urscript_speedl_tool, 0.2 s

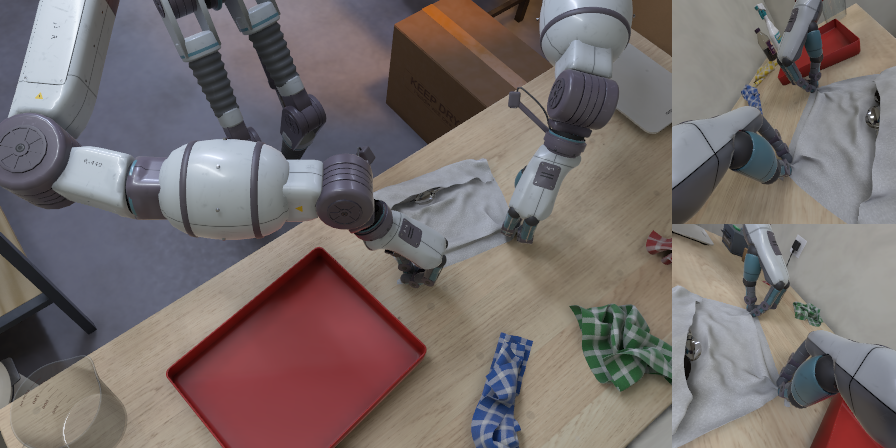R 128 918 439, 0 100 0, 94 0 -33, 0, tips 21 57 152, 29 69 154, 6 55 152. L 323 918 529, 0 100 0, 37 0 93, 0, tips 22 -52 154, 30 -68 155, 4 -60 154. Base. Camera 1790, 0 87 50, 100 0 0

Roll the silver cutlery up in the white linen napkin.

speedl(in_tool([0.002, 0.007, -0.048, 0.00, 0.00, 0.00]), a=5) # right
rq_move(255) # right
set_thumb([0.000, 0.000, 0.000]) # right
set_index([0.000, 0.000, 0.000]) # right
set_middle([0.000, 0.000, 0.000]) # right
speedl(in_tool([-0.006, -0.005, -0.044, 0.00, 0.00, 0.00]), a=5) # left
rq_move(255) # left
set_thumb([0.000, 0.000, 0.000]) # left
set_index([0.000, 0.000, 0.000]) # left
set_middle([0.000, 0.000, 0.000]) # left
set_base([0.000, 0.000, 0.00])
